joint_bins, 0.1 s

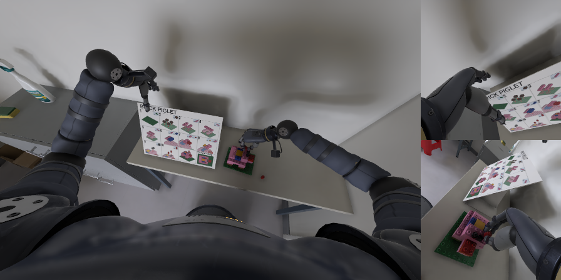R joints 38 48 -62 99 79 -49 -40, 467 -144 885, 2 2 -100, 26 97 2, 7, tips 14 34 124, 24 55 125, 6 58 125, -10 43 56, -22 41 51. L joints 35 42 -17 117 40 -98 31, 535 282 1110, 0 0 -100, -100 0 0, 96, tips 15 12 123, 21 -106 124, 4 -106 125, -13 -107 122, -28 -104 102. Torso joints 811. Base. Camera 118 6 1507, 52 5 -85, 9 -100 0

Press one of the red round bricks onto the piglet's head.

128 128 128 127 128 128 128 0 128 128 128 128 128 128 128 128 128 128 128 128 128 128 128 128 128 128 128 128 128 128 255 128 128 128 128 128 128 128 128 128 128 128 128 128 128 128 128 128 128 128
